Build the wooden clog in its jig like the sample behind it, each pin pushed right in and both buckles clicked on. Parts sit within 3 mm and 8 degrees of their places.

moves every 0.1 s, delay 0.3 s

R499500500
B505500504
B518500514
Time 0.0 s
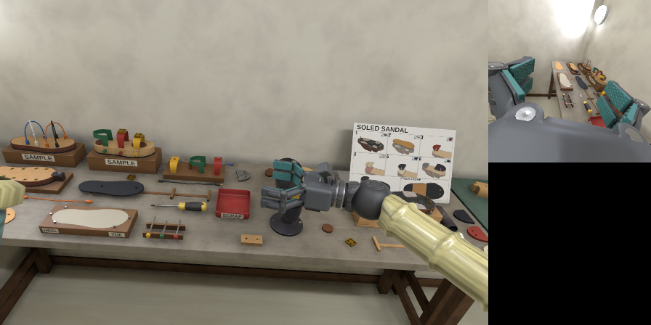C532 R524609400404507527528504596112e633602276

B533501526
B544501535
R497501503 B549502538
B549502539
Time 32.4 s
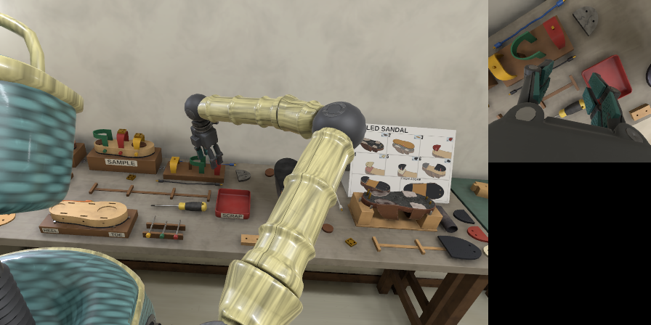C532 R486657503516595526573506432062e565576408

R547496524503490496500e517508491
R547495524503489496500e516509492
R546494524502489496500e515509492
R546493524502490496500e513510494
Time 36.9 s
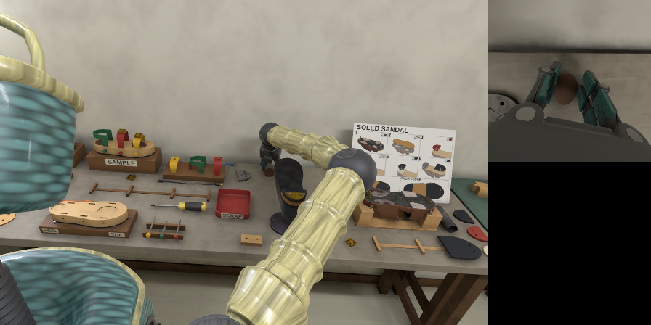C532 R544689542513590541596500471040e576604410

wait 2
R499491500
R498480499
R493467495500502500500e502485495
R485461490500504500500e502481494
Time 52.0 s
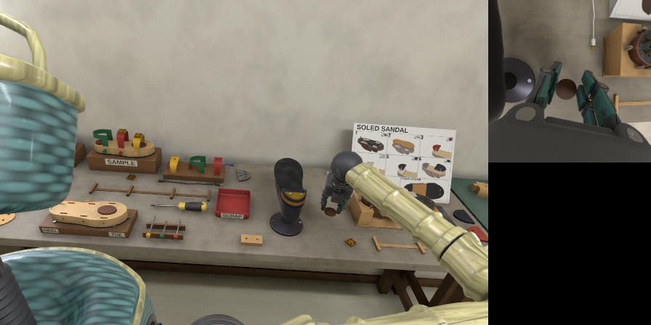C532 R588661460511592539597500474038e631618328

R475456500
R461468500
R450482500
R445491499
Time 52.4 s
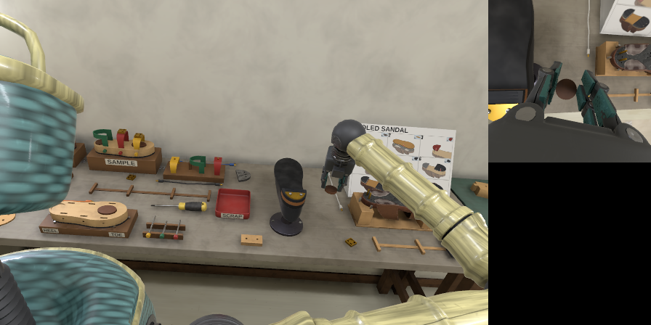C532 R582641460511592539597500474038e630610332

R444495499
R444497499
R446498499e486475526
R445500499e484476528
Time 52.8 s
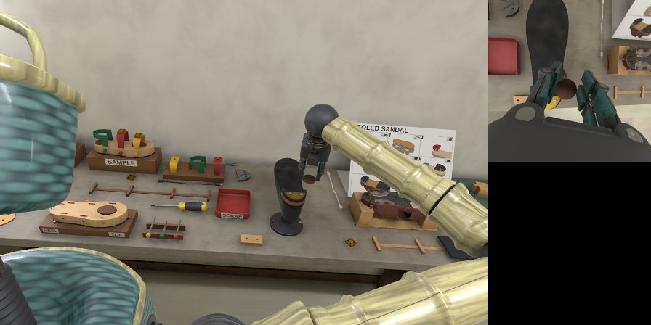C532 R558636458512592539597499474038e625598342

R445503500e481474530
R444505500e479474531
R445508499e477476532
R446510499e475477533
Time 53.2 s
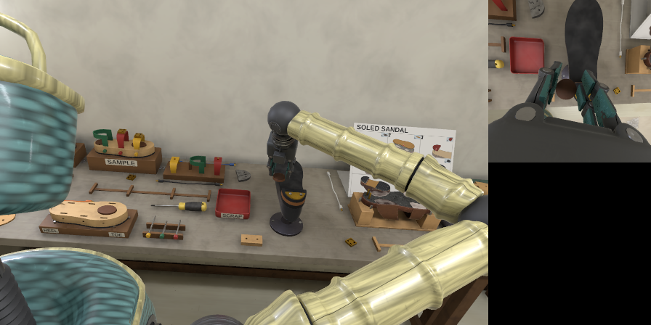C532 R535636457512592538596499474038e617586354

R446510499e472477534
R445510499e469478535
R446510499e467481535
R446510499e464482535
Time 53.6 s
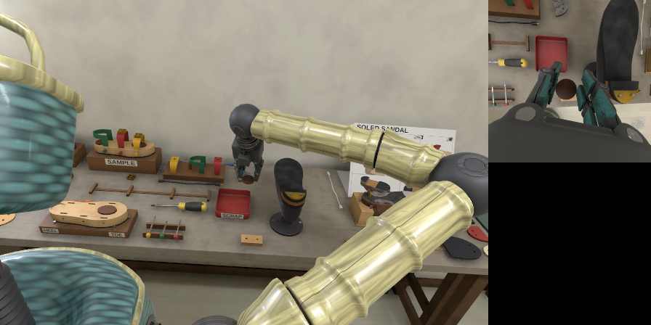C532 R510640456512592538596499474038e604575369

R446510499e462484535
R446510499e459485534
R446510500e458487533
R446509500e456489532
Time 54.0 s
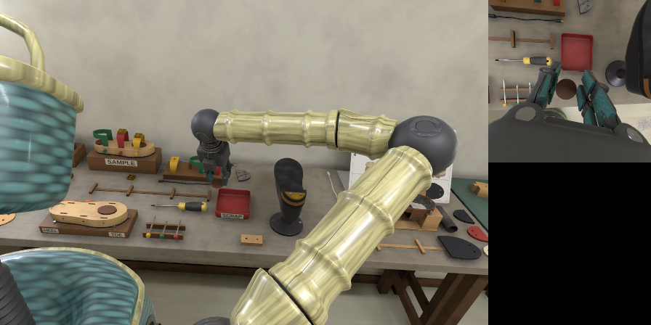C532 R487645454512592538596499474038e587566384

R447510499e455491531
R446510499e453494530
R446510499e453495527
R446511498e451497525
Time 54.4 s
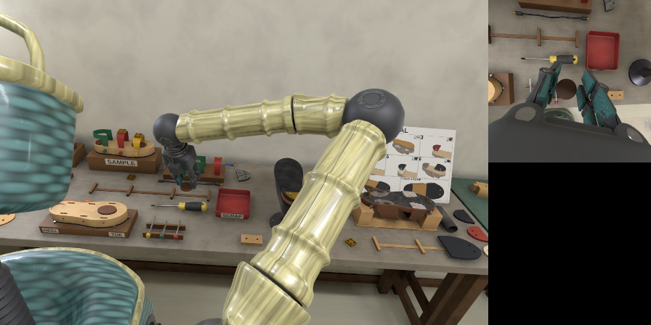C532 R463650453512592538596499474038e566561398

R446510499e451498523
R446510499e450501522
R447510499e450503520
R447510499e449505518
